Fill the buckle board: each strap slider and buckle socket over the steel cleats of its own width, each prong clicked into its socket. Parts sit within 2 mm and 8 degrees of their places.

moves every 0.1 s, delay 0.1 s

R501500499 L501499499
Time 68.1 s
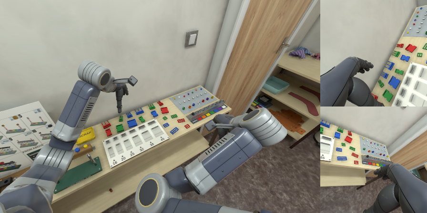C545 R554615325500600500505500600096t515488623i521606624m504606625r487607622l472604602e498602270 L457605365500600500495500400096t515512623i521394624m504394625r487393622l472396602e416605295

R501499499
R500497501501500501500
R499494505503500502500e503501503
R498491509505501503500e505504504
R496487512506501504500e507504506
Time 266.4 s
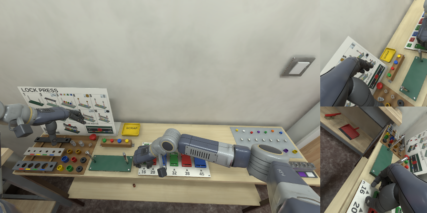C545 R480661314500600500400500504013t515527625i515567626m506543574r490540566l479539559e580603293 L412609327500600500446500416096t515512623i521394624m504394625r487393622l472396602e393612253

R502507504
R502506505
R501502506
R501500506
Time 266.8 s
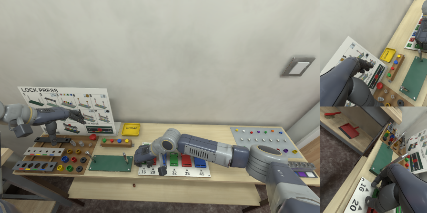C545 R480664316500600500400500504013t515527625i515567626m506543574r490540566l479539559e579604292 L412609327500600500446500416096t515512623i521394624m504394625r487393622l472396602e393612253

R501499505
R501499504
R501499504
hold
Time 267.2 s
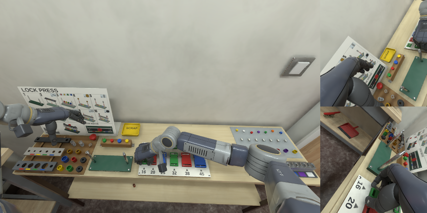C545 R480664319500600500400500504013t515527625i515567626m506543574r490540566l479539559e578604293 L412609327500600500446500416096t515512623i521394624m504394625r487393622l472396602e393612253

hold
R501500496
R500499492
R500498488
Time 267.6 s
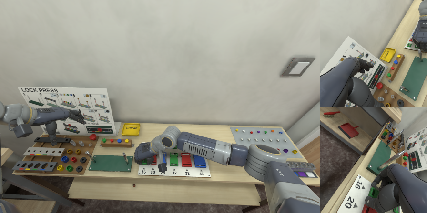C545 R480664319500600500400500504013t515527625i515567626m506543574r490540566l479539559e578604293 L412609327500600500446500416096t515512623i521394624m504394625r487393622l472396602e393612253

R501498487
R501499491
Re500497502
hold
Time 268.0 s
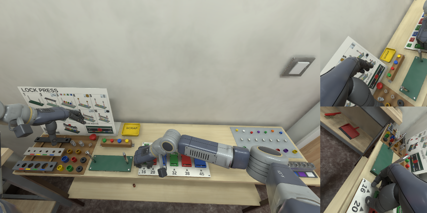C545 R480663315500600500400500504013t515527625i515567626m506543574r490540566l479539559e579605292 L412609327500600500446500416096t515512623i521394624m504394625r487393622l472396602e393612253

hold
R501493499t500497500i500503500
R502485499t500488500i500512500
R509478499500501500500t500488500i500512500
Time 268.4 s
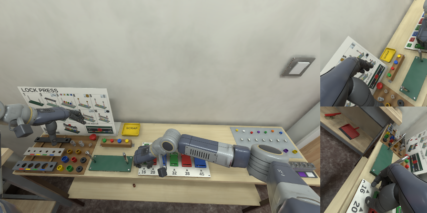C545 R480661315500600500400500504019t515523625i515571626m506544574r490540566l479539559e580603293 L412609327500600500446500416096t515512623i521394624m504394625r487393622l472396602e393612253

R517472499500503500500
R527467499500505500500
R536465499500507500500e533485489
R542466499500508500500e536484484
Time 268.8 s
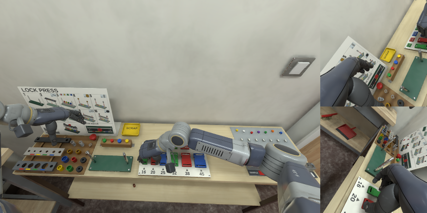C545 R489649315500600500400500510032t515515625i515579626m506544574r490540566l479539559e587600291 L412609327500600500446500416096t515512623i521394624m504394625r487393622l472396602e393612253

R544469499500509500500e536486478
R546472499499509500500
R548475499499509499500
R548477499500509499500
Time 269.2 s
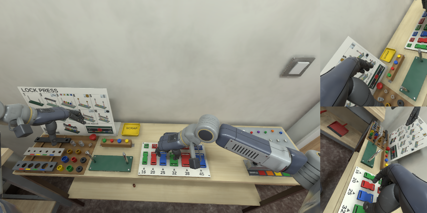C545 R509635315500600500403500524032t515514625i515579626m506544574r490540566l479539559e603594281 L412609327500600500446500416096t515512623i521394624m504394625r487393622l472396602e392612253

R549479499500510500500e528489463
R550482499499510500500e526489460
R551484499499510500500e521491459
R552486500500510500500e517493457
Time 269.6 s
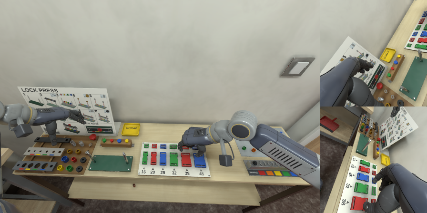C545 R530627315500600500408500538032t515514625i515579626m506544574r490540566l479539559e616589264 L412609327500600500446500416096t515512623i521394624m504394625r487393622l472396602e392612253

R552489500500510499500e512495458
R551491499500510499500e508496460
R549493500500510500500e505497464
R542496500499508500500e503498471
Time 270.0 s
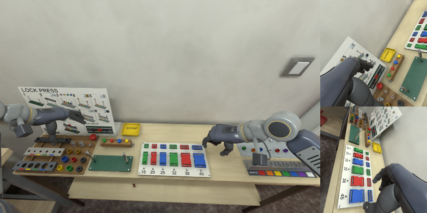C545 R553622315500600501415500552032t515514625i515579626m506544574r490540566l479539559e621587244 L412609327500600500446500416096t515512623i521394624m504394625r487393622l472396602e392612253

R533498499500506500500e501498478
R523500499500505499500
R514500499
R507499500500501500500
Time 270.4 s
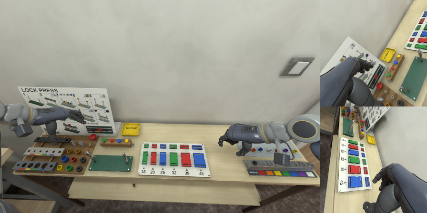C545 R566621315500600500420500560032t515514625i515579626m506544574r490540566l479539559e622586234 L412609327500600500446500416096t515512623i521394624m504394625r487393622l472396602e392612253

R502499500500501500500
hold
hold
hold
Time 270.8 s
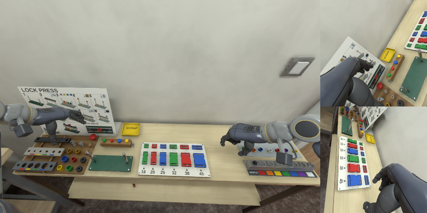C545 R568621315500600500420500561032t515514625i515579626m506544574r490540566l479539559e622586233 L412609327500600500446500416096t515512623i521394624m504394625r487393622l472396602e392612253

hold
R499500499
R498500499
hold
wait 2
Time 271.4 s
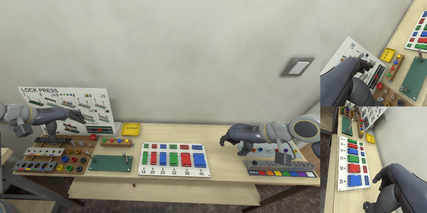C545 R567621315500600500420500560032t515514625i515579626m506544574r490540566l479539559e622586233 L412609327500600500446500416096t515512623i521394624m504394625r487393622l472396602e392612253

hold
hold
hold
hold
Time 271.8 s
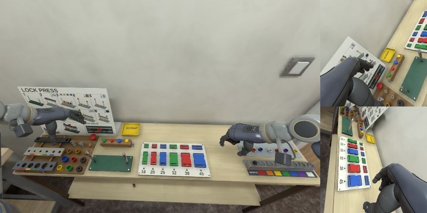C545 R567621315500600500420500560032t515514625i515579626m506544574r490540566l479539559e622586233 L412609327500600500446500416096t515512623i521394624m504394625r487393622l472396602e392612253

hold
hold
hold
hold
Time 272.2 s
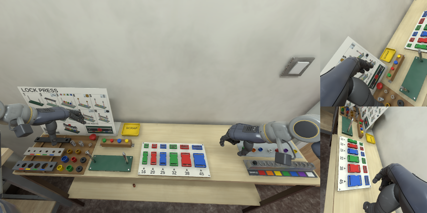C545 R567621315500600500420500561032t515514625i515579626m506544574r490540566l479539559e622586233 L412609327500600500446500416096t515512623i521394624m504394625r487393622l472396602e392612253

done
